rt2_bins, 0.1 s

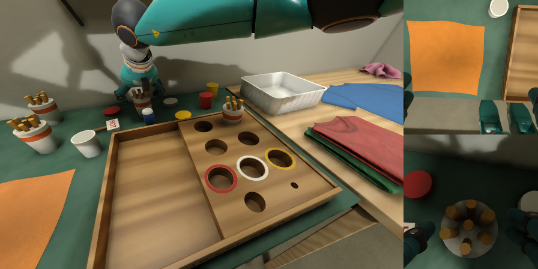R 655 7 63, 54 14 -83, 25 -97 0, 80, tips 0 -49 145, 12 48 147, -12 48 147. L 383 216 271, 0 0 -100, 0 -100 0, 126, tips 0 75 145, 12 -74 147, -12 -74 147. Base. Head -20 40. Camera 188 -29 271, 72 -26 -64, -34 -94 0

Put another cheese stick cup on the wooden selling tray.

0 128 128 128 128 128 128 113 128 128 128 128 128 128 128 128 128 128 128 128 128 128 128 0 128 128 128 128 128 128 128 128 128 128 128 128 128 128
